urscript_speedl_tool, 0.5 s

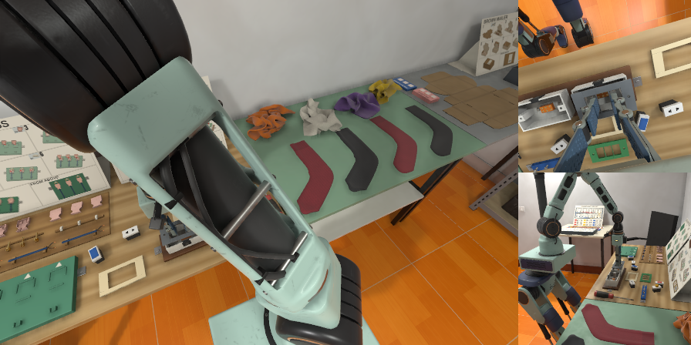R -229 606 319, -1 100 1, -91 -1 -41, 25. Base. Camera 688, 0 76 65, 100 0 0

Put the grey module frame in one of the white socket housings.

speedl(in_tool([0.009, -0.006, 0.009, 0.01, 0.01, -0.02]), a=5)
rq_move(255)
set_base([0.000, 0.000, 0.000])
